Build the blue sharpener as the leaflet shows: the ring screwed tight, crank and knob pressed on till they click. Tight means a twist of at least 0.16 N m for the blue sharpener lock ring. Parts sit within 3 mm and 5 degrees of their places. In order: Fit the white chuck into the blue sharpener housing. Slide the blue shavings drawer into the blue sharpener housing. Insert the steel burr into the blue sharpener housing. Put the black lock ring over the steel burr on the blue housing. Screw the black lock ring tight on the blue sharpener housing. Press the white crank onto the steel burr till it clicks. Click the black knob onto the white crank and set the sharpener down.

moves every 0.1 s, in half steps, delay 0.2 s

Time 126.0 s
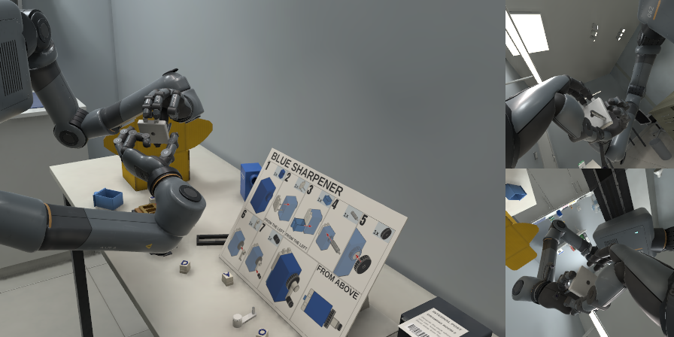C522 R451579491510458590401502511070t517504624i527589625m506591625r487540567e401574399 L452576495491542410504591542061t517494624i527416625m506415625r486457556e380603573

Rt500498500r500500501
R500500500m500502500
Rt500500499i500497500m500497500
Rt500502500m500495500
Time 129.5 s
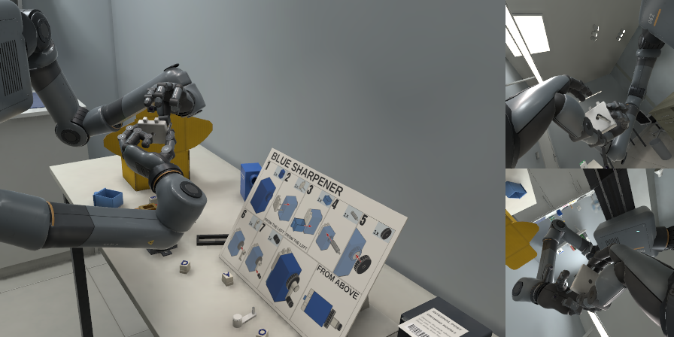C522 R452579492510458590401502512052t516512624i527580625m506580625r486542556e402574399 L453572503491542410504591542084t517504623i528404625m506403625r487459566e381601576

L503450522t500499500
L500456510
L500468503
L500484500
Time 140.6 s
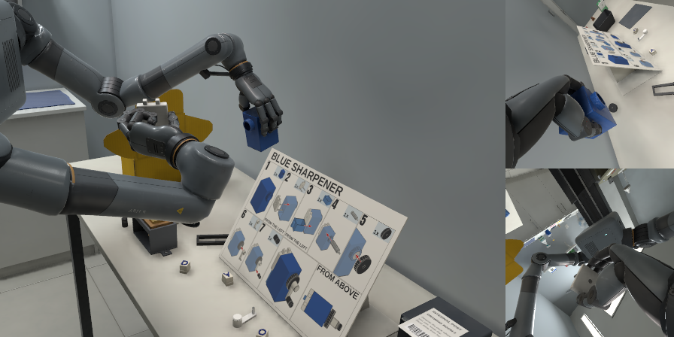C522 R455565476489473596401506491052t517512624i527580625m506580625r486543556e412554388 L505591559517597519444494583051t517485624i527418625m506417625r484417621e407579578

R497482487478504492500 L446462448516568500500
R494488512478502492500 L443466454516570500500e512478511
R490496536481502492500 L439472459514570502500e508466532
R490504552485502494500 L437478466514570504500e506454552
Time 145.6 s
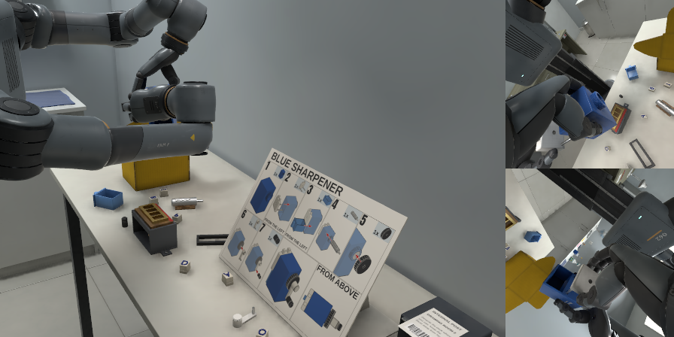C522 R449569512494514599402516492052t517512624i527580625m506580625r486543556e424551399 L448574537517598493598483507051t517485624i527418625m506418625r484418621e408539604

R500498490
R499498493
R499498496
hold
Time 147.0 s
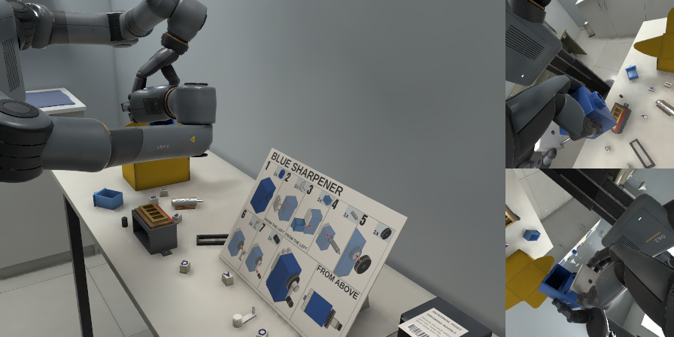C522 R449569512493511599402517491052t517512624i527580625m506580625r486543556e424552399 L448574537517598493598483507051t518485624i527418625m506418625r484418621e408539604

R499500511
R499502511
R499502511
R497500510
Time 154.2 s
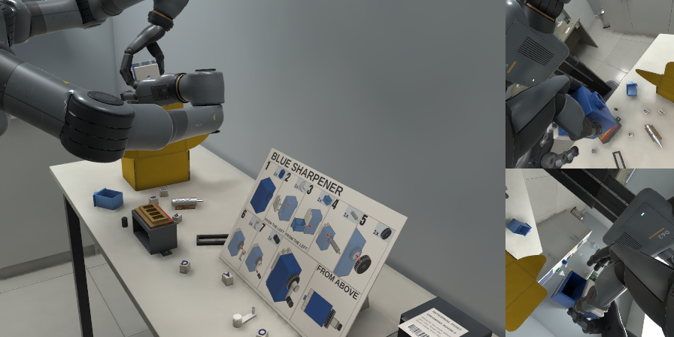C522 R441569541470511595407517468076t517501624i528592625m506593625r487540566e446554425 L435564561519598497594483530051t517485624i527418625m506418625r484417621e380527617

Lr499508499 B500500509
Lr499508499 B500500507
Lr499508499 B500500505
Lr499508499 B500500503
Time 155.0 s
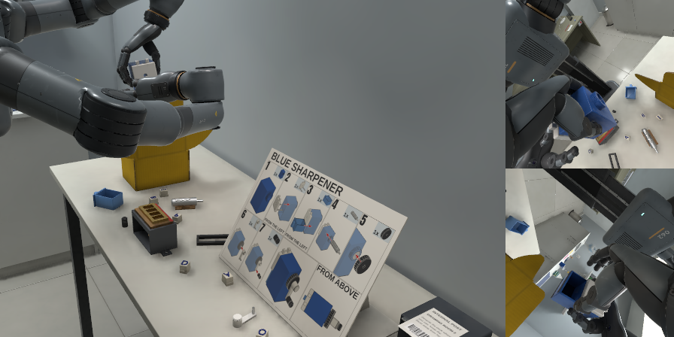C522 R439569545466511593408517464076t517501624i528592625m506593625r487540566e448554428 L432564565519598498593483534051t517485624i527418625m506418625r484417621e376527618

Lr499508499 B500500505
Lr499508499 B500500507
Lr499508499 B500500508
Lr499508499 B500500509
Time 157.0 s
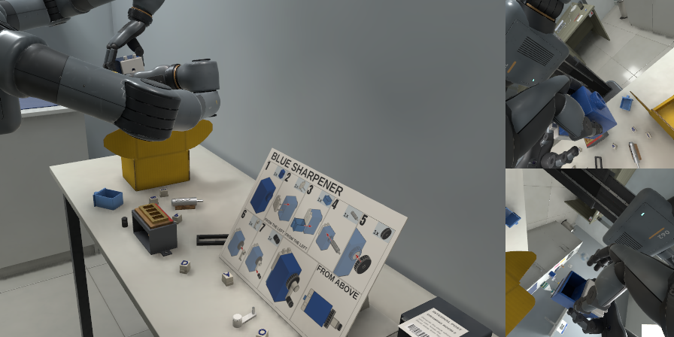C522 R428569562449511585416517448076t517501624i528592625m506593625r487540566e460554450 L418564581519598501585483551051t517485624i527418625m506418625r484418621e352527623

Lr499508499 B500500515
Lr499508499 B500500514
Lr499508499 B500500512
Lr499508499 B500500510
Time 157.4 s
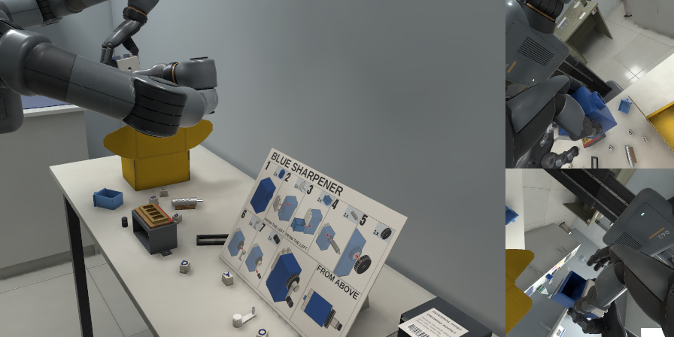C522 R425569566445511583419517444076t517501624i528592625m506593625r487540566e461554456 L414564584519598502582483554051t517485624i527418625m506418625r484418621e346527623

Lr499508499 B500500509
Lr499508499 B500500508
Lr499508499 B500500506
Lr499508499 B500500505
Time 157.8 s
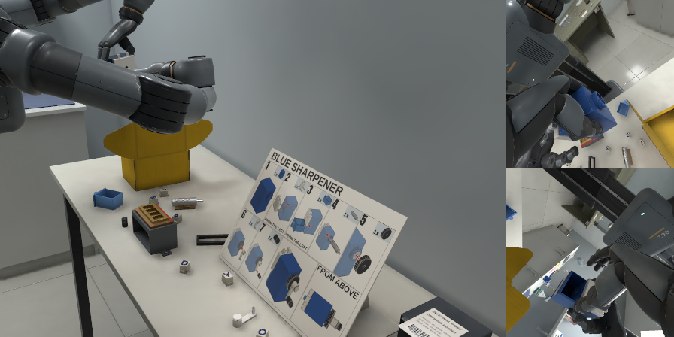C522 R423569568443511581421517442076t517501624i528592625m506593625r487540566e463554459 L411564586519598503580483557051t517485624i527418625m506418625r484418621e343527623

Lr499508499
Lr499508499 B500500502
Lr499508499
Lr499508499 B500500502
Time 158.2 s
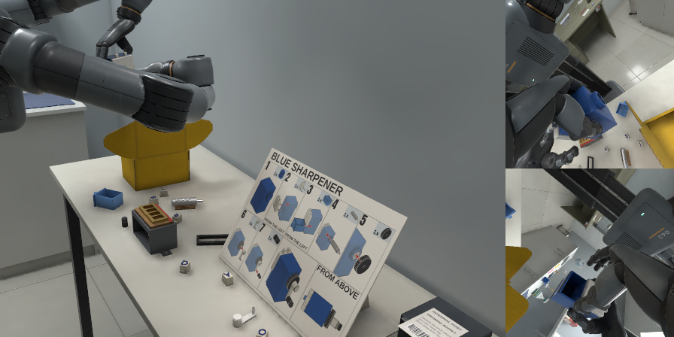C522 R422569570442511580421517441076t517501624i528592625m506593625r487540566e463554460 L410564587519598503580483558051t517485624i527418625m506418625r484418621e341527623

Lr499508499 B500500503
Lt507445475r499508499 B500500505
Lr499508499 B500500507
Lr499508499 B500500509
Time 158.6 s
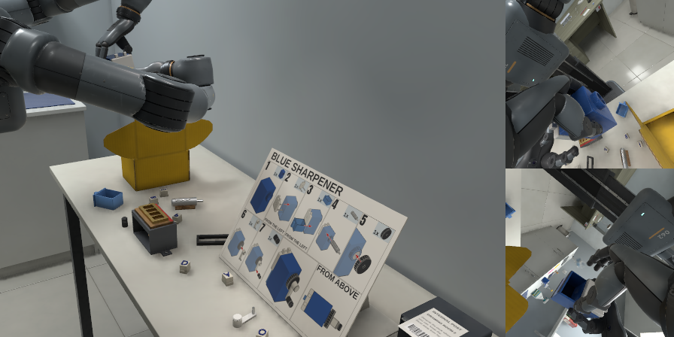C522 R421569570441511580422517440076t517501624i528592625m506593625r487540566e463554461 L410564588519598503579483559051t517485624i527418625m506418625r484418621e340527623

Lr498508499 B500500511
Lr498508499 B500500512
Lr498508499 B500500512
Lr498508499 B500500513
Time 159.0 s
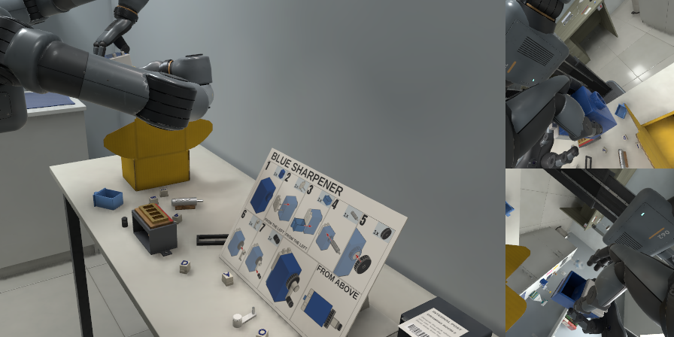C522 R419569572439511578423517438076t517501624i528592625m506593625r487540566e464554465 L407564589518598504578483561051t517485624i527418625m506418625r484418621e336527623

Lr498508499 B500500514
Lr498508499 B500500516
Lr498508499 B500500517
Lr498508499 B500500517
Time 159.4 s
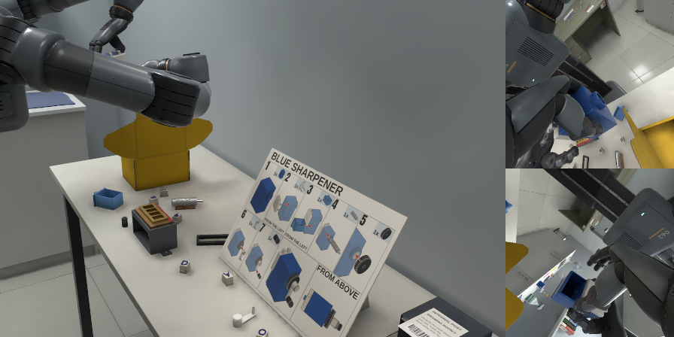C522 R416569575436511576426517435076t517501624i528592625m506593625r487540566e466554470 L403564592518598504575483564051t517485624i527418625m506418625r484418621e331527623

Lr498508499 B500500517
Lr498508499 B500500517
Lr498508499 B500500517
Lr498508499 B500500517
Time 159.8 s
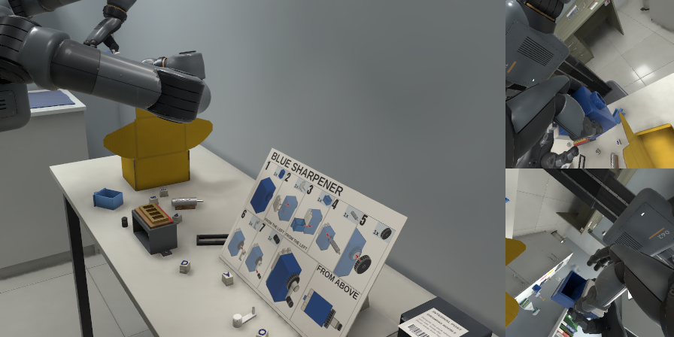C522 R412569579432511572430517431076t517501624i528592625m506593625r487540566e467554477 L398564595518598505572483568051t517485624i527418625m506418625r484418621e324527622

Lr498508499 B500500517
Li498535491r498508499 B500500517
Li498535491r498508499 B500500516
Lr498508499 B500500515
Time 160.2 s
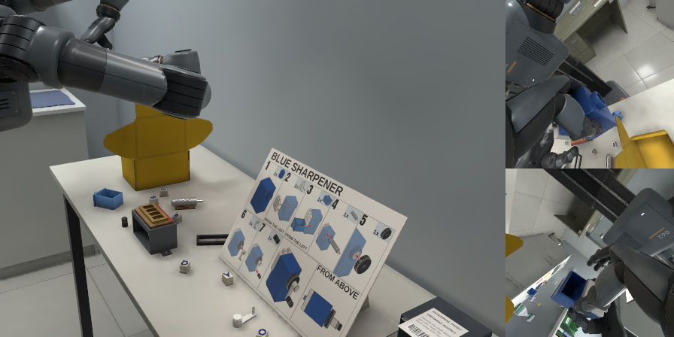C522 R407569583428511569433517427076t517501624i528592625m506593625r487540566e468554484 L393564598518598506568483571051t517485624i527418625m506418625r484418621e318527621

Lr498508499 B500500514
Lr498508499 B500500514
Lr498508499 B500500512
Lr498508499 B500500511
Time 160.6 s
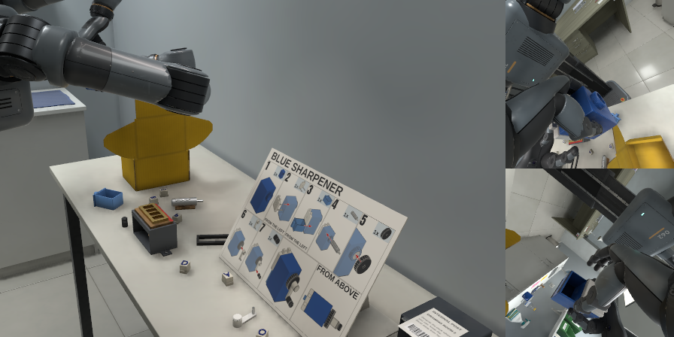C522 R403569586425511565437517424076t517501624i528592625m506593625r487540566e468554489 L388564600517598507565483575051t517485624i527418625m506418625r484418621e312527620

Lr498508499 B500500509
Lr498508499 B500500508
Lr498508499 B500500507
Lr498508499 B500500505
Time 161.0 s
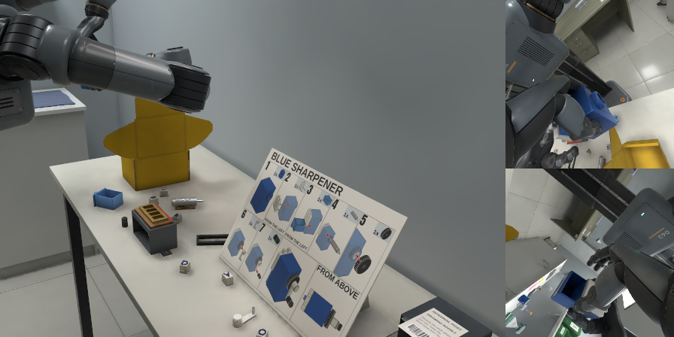C522 R400569588423511563439517422076t517501624i528592625m506593625r487540566e468554493 L385564602517598508562483577051t517485624i527418625m506418625r484418621e309527619

Lr498508499 B500500504
Lr498508499
Lr498508499 B500500506
Lr498508499 B500500518
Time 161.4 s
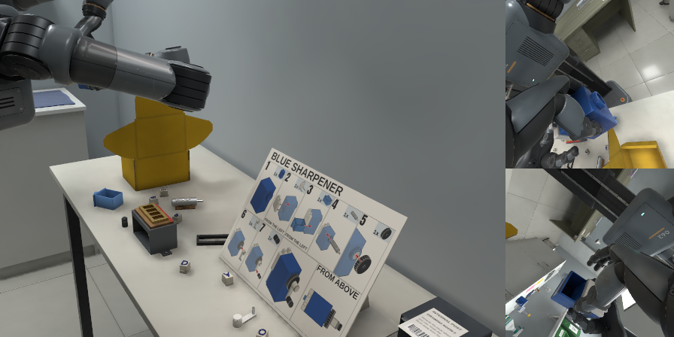C522 R399569589422511562440517421076t517501624i528592625m506593625r487540566e468554495 L383564602517598508561483577051t517485624i527418625m506418625r484418621e307527618

Lr498508499 B500500531
L496498501r498508499 B500500533
R493500503 Lr498508499 B500500519
R498500500 Lr498508499
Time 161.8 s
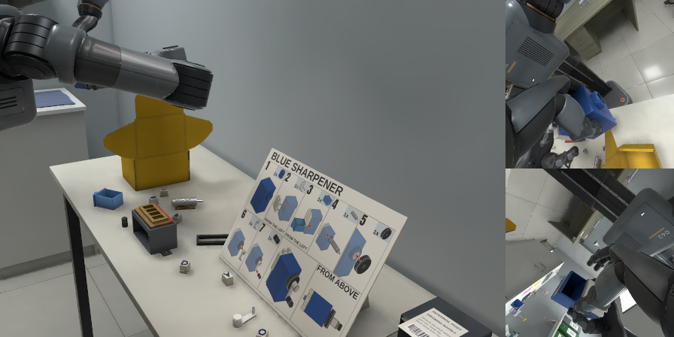C522 R394569592418511557445517418076t517501624i528592625m506593625r487540566e468554504 L377564604516598509556483581051t517485624i527418625m506418625r484418621e298527616

Lr498508499
Lr498508499
Lt506445475r498508499
Lr498508499
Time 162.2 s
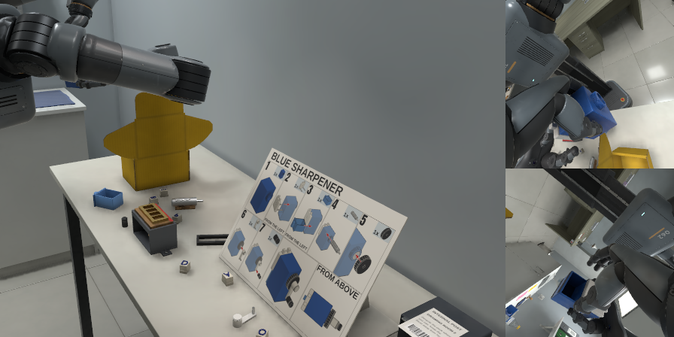C522 R391569593417511555447517417076t517501624i528592625m506593625r487540566e468554505 L374564605516598509554483582051t517485624i527418625m506418625r484418621e297527615

Lr498508499
Lt507445475i498535491r498508499
Li498535491r498508499
Li498535491r498508499
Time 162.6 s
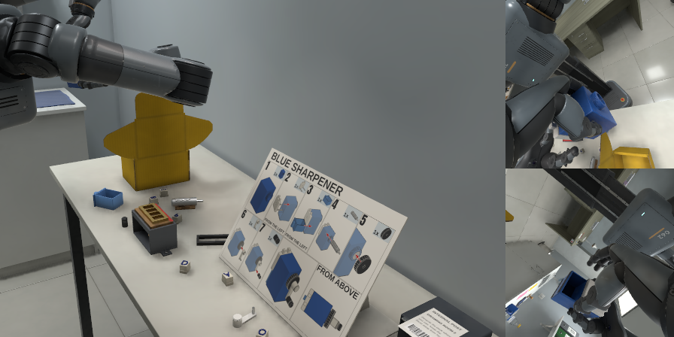C522 R391569593417511555447517417076t517501624i528592625m506593625r487540566e468554505 L374564606516598509555483582051t516485624i527418625m506418625r484417621e297527615

Li498535491r498508499
Li498535491r498508499
R498500500 Li498535491r498508499
R501500486505494497500 Li498535491r498508499
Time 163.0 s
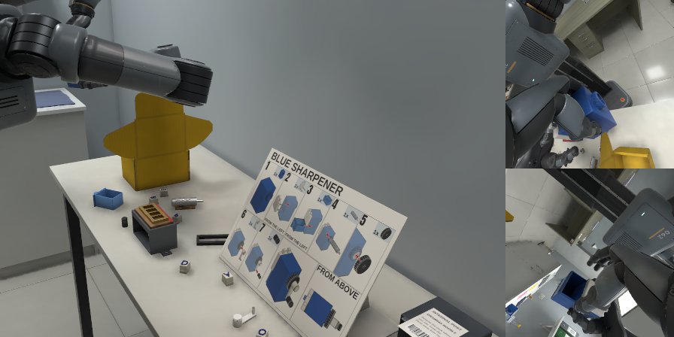C522 R392569593417511555447517417076t517501624i528592625m506593625r487540566e468554505 L375564605516598509555483582051t516485624i527418625m506418625r484417621e297527615

R508500467510486492500 Li498535491r498508499
R515502440518474486500 Li498535491r498508499
R516504417527462482500 Lt508445475i498535491r498508499
R513510402532452479500 Li498535491r498508499
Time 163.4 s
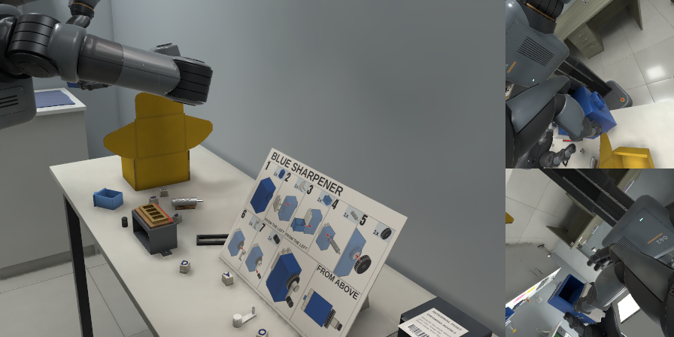C522 R392569588414512550454523414076t517501624i528592625m506593625r487540566e469551502 L374564605516598509554483582051t516485624i527418625m506418625r484417621e297527615

R509518393535444475500 Li498535491r498508499
R505522394535440474500 Li498535491r498508500
R500524397533438475500 Li498535491r498508500
R494530404530436476500 Li498535491r498508499
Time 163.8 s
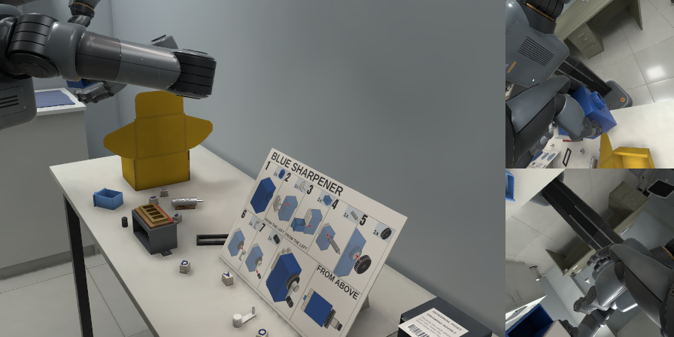C522 R395572565404519519493550414076t517501624i528593625m506593625r487540566e471546495 L374564605516598509554483582051t517485624i527418625m506418625r484417621e297527615

R491534411530434476500e503478503 Li498535491r498508499
R488538423528432476500e499488520 Li498535491r498508499
R485540433526432476500e496498532 Li498535491r498508499
R482544446524434477500e493508546 Li498535491r498508499
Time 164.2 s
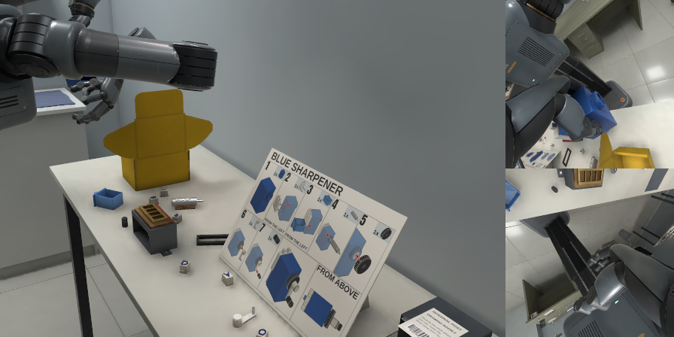C522 R394580544409537480540565436076t517501624i528593625m506593625r487540566e472542495 L374564605516598509555483582051t517485624i527418625m506418625r484418621e297528615

R479548458522434477500e487494569 Li498535491r498508499
R478554472520434476500e480472592 Li498535491r498508499
R479558487519434474500e467460611 Li498535491r498508499
R479564501517434473500e449488619 Li498535491r498508499
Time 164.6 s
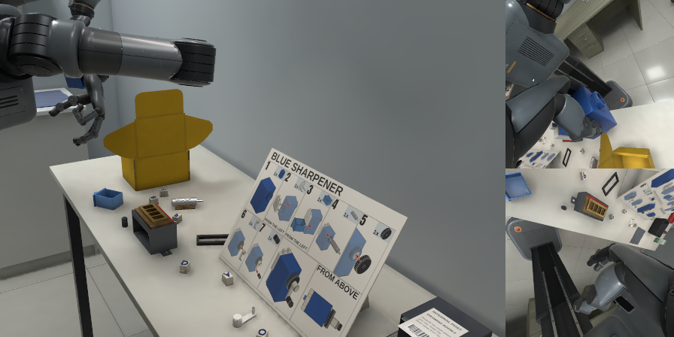C522 R391591531437557448575563478076t517501624i528593625m506593625r487540566e469540510 L374564605516598509555483582051t517485624i527418625m506418625r484418621e297527615

R480568516517434471500e435518616 Li498535491r498508499
R478572532515434471500 Li498535491r498508499
R479576546513434470500 Li498535491r498508499
R481582563512436468500 Li498535491r498508499
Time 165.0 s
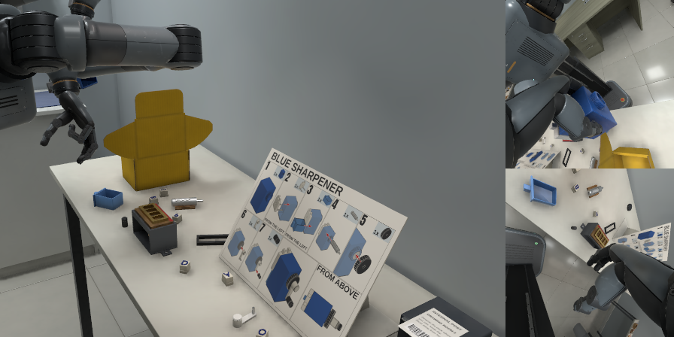C522 R388606533481573435585545526076t517501624i528593625m506593625r487540566e455541536 L374564605516598509555483582051t517485624i527418625m506418625r484418621e297527615

R483584578512440468500 Li498535491r498508499
R485582587511446470500 Li498535491r498508499
R488580592511452472500 Li498535491r498508499
R491576599509458473500 Li498535491r498508499
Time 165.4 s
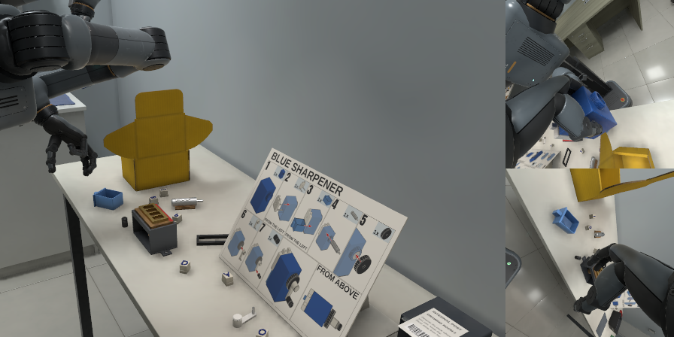C522 R386625548530576443571523567076t517501624i528593625m506593625r487540566e430544554 L374564605516598509555483582051t517485624i527418625m506418625r484418621e297527615

R494570601508462475500 Li498535491r498508499
R495562598507468479500e433538504 Li498535491r498508499
R495554587506474485500e459554492 Li498535491r498508499
R499542565505480489500e480552487 Li498535491r498508499
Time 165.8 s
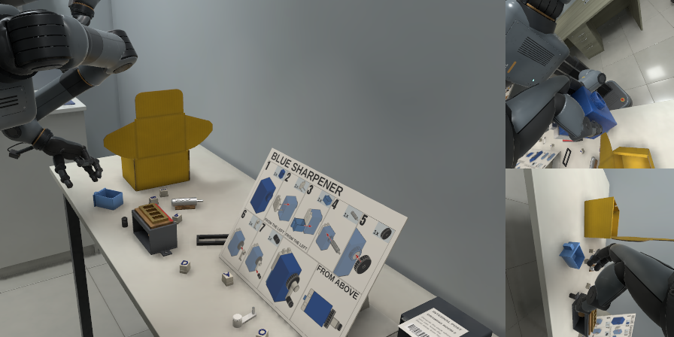C522 R385640571561569461549506587076t517501624i528593625m506593625r487540566e410550558 L374564605516598509555483582051t517485624i527418625m506418625r484418621e297527615

R500528541503488495500e493540488 Li498535491r498508499
R502514519502494499500e500522492 Li498535491r498508499
Li498535491r498508499
R500502500 Li498535491r498508499
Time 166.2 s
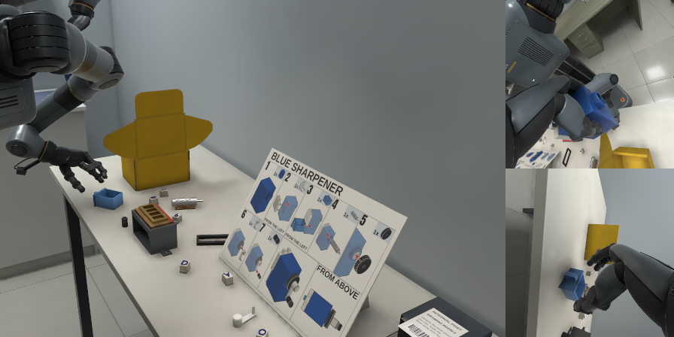C522 R385648584571564471538500593076t517501624i528593625m506593625r487540566e407559556 L374564605516598509555483582051t517485624i527418625m506418625r484418621e297527615

Li498535491r498508499
Li498535491r498508499
R505502497 Li498535491r498508499
R510506494e514510495 Li498535491r498508499
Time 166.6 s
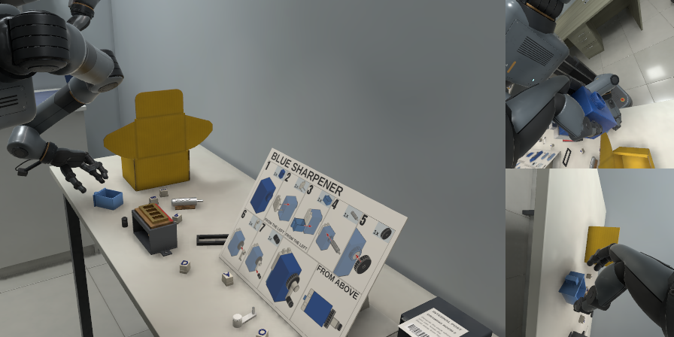C522 R385648584571564472537500593076t517501624i528593625m506593625r487540566e407559556 L374564605516598509555483582051t517485624i527418625m506418625r484418621e297527615

R519512490500502500500e523520489 Li498535491r498508499
R528516488t500501500i500498500m500498500e528518488 Li498535491r498508499
R528522488t500504500i500496500m500495500 Li498535491r498508499
R525526490t499500500i500499500m500499500e509506496 Li498535491r498508499
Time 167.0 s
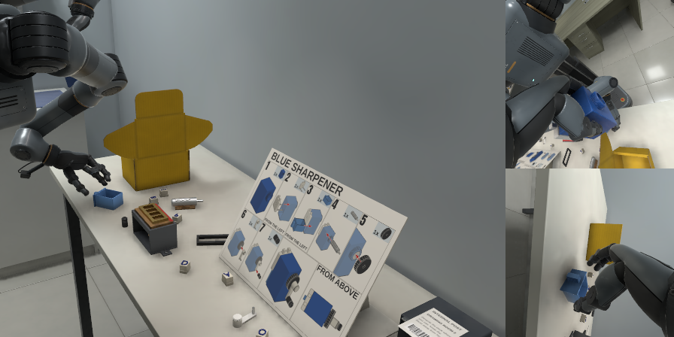C522 R389651582571564471538500593075t517501624i528592625m506593625r487540566e411562554 L374564605516598509554483582051t517485624i527418625m506418625r484418621e297527615

R516526494t500507500i500497500m500497499r500500499 Li498535491r498508499
R507524496500502502500t500501500m500499500r500500501 Li498535491r498508499
R503518497t500505500i500497500m500497500r500499500 Li498535491r498508499
R500512498500500500500t500514500i499492500m500492500r500500498e499512494 Li498535491r498508499
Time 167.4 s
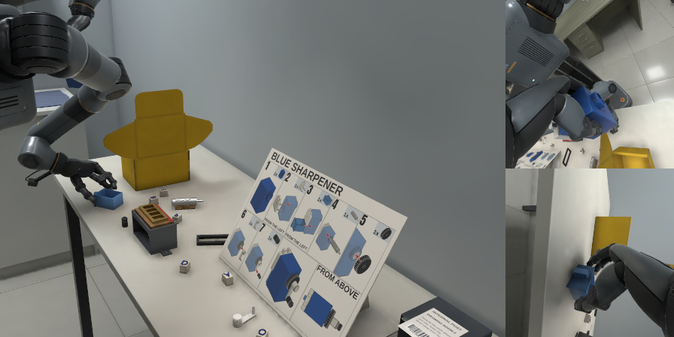C522 R393656581571564471538500592067t517505624i527589625m506589624r487540566e412564553 L374564605516598509554483582051t517485624i527418625m506418625r484418621e297527615

R500506500t500499500i500501500m500499500r500500501e501510494 Li498535491r498508499
Rt500497500i500502500m500502500r500500501 Li498535491r498508499
Lt507445475i498535491r498508499
Rt500501500i500497500m500497500 Li498535491r498508499
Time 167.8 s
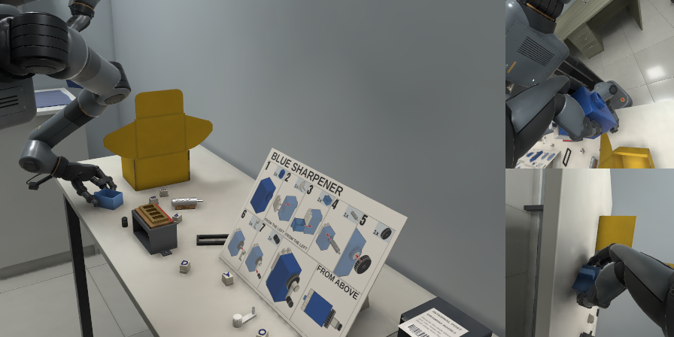C522 R393658581571564470538500592062t517509624i527587625m506586625r487540567e412566552 L374564605516598509554483582051t517485624i527418625m506418625r484418621e297527615

Ri500495500m500495500 Li498535491r498508499
Li498535491r498508499
Rt500503500i500495500m500495500 Li498535491r498508499
Ri500495500m500495500 Li498535491r498508499
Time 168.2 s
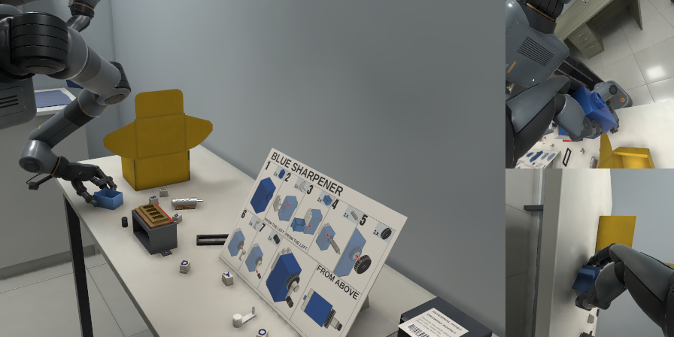C522 R393658581571564471538500592059t517509624i527584625m506584625r487540567e412566552 L374564605516598509555483582051t517485624i527418625m506418625r484418621e297527615

Rt500503500i500495500m500495500 Li498535491r498508499
Ri500495500m500495500 Li498535491r498508499
Rt500503500i500495500m500495500 Li498535491r498508499
Rt500503500i500495500m500495500 Li498535491r498508499
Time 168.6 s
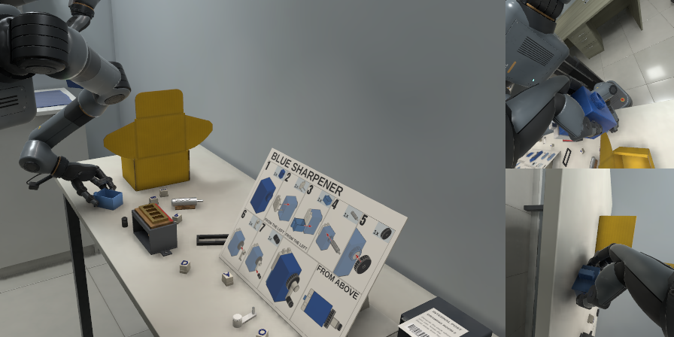C522 R393658581571564471538500592050t517512624i526578625m506578625r487540567e412566552 L374564605516598509555483582051t517485624i527418625m506418625r484418621e297527615

Rt500502500i500499500m500499500 Li498535491r497508499
Rt500513498i500495499m500495498r500501498 Li498535491r497508499
Rt501523496i499490498m500491497r500500497 Li498535491r497508499
Rt502526495i499487497m500488496 Li498535491r497508499
Rr500500497 Li498535491r497508499
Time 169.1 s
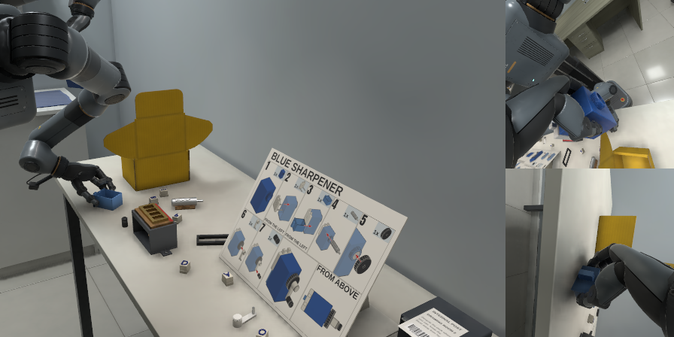C522 R393658581571564471538500592046t517514624i526576625m506576624r487540565e412566552 L374564605516598509555483582051t517485624i527418625m506418625r484418621e297527615

Rt502526495i499485497m500485496r500500497 Li498535491r497508499
Rr500500497 Li498535491r497508499
Rr500500497 Li498535491r497508499
Li498535491r497508499
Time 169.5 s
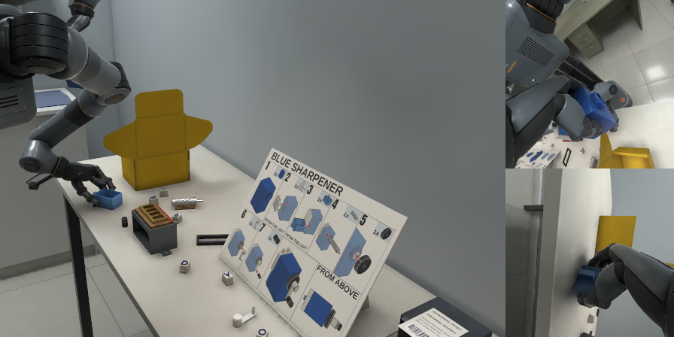C522 R393658581571564471538500592045t517514624i526575624m506575624r487540562e412566552 L374564605516598509555483582051t517485624i527418625m506418625r484418621e297527615

R500494500r500500497 L500508498i498535491r497508499
R498486500 L502522499i498535491r497508499e498498500
R494476501 L502534499i498535491r497508499e498494500
R489468503r500501498e497474512 L504536499i498535491r497508499e498498500
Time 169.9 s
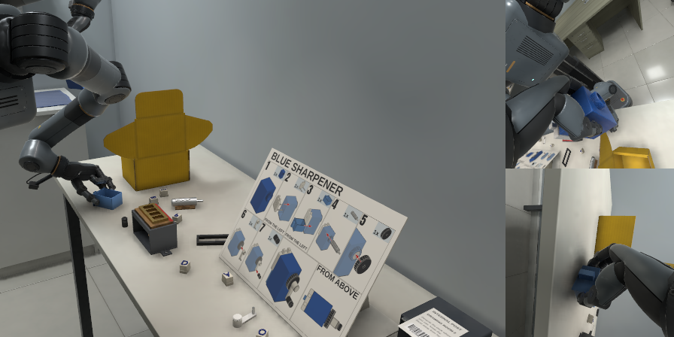C522 R393657581571564471538500592045t517514624i526575624m506575624r487540559e413565552 L374567605516598509555483582051t517485624i527418625m506418625r484418621e297528615

R477460501501504502500e492472515 L502534499i498535491r497508499e500506500
R466456494501508504500 L502528499502500500500i498535491r497508499
R459450476502514511500r500502499e500474510 L500516498i498535491r497508499
R455446454506522518500e499460514 L500504498i498535491r497508499
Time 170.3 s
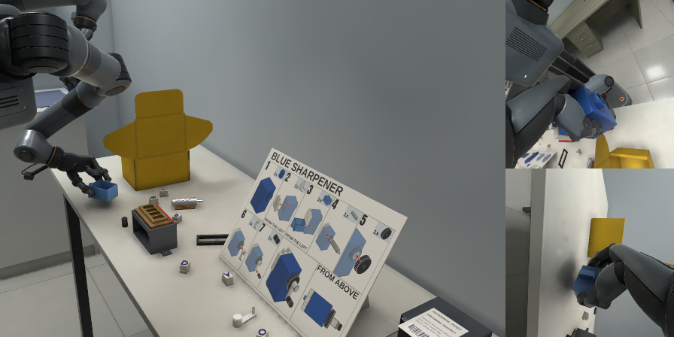C522 R388649581568566469541500591045t517514624i526575624m506575624r487541557e412560555 L375575605516598510555483582051t517485624i527418625m506418625r484418621e297529615

R459440432509532523500e504442517 Li498535491r497508499
R460434416509542529500e515432516 Li498534491r497508499
R465432413511550531500e526430510 Li498534491r497508499
R471432417511556531500e536430505 Li498535491r497508499
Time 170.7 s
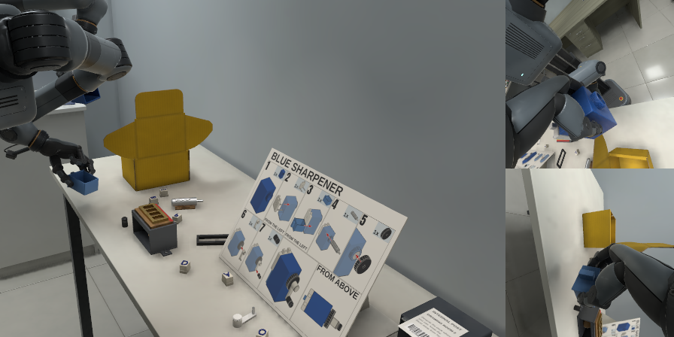C522 R378636567547579461560504580045t517514624i526575624m506575624r486543556e414548558 L375576605516598510555483582051t517485624i527418625m506418625r484418621e297529615

R477432425510562533500e547442495 Li498535491r497508499
R485434435509564531500e565454485 Li498535491r497508499
R492438447509566529500e569460478 Li498534491r497508499
R499440454509568529500e580470466 Li498534491r497508499
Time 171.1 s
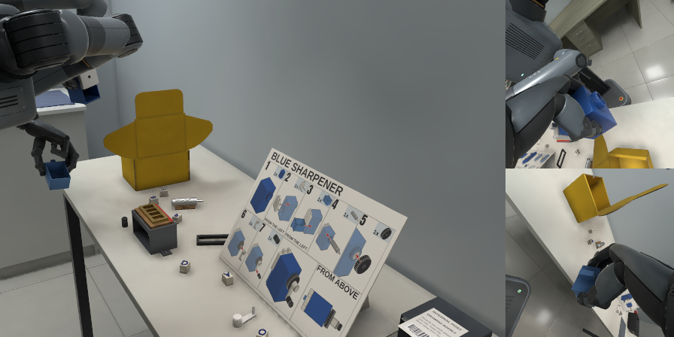C522 R371622550508590457586516548045t517514624i526575624m506575624r486543556e424535557 L375575605516598510555483582051t517485624i527418625m506418625r484418621e297529615

R504444466506568526500t503527494 Li498534491r497508499
R512446476505568524500 Li498535491r497508499
R522450487505568522500 Li498535491r497508499
R528452496503568521500 Li498534491r497508499
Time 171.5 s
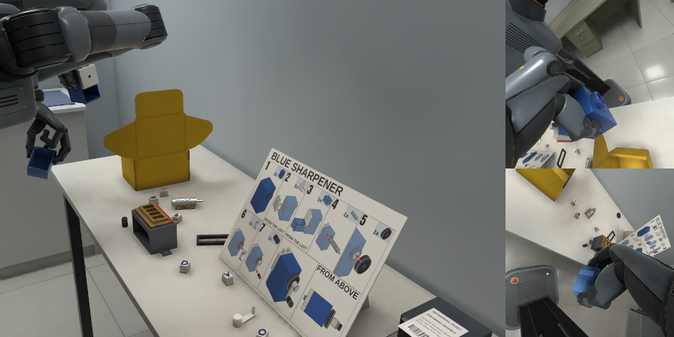C522 R370609543470590469595533503045t517514623i526575624m506575624r486543556e442531548 L375576605516598510555483582051t517485624i527418625m506418625r484418621e297529615

R532456504502568519500e581504412 Li498534491r497508499
R536458513500568518500e574504405 Li498534491r497508499
R540460520496568517500e562496404 Li498534491r497508499
R545464527494568515500e552494405 Li498534491r497508499
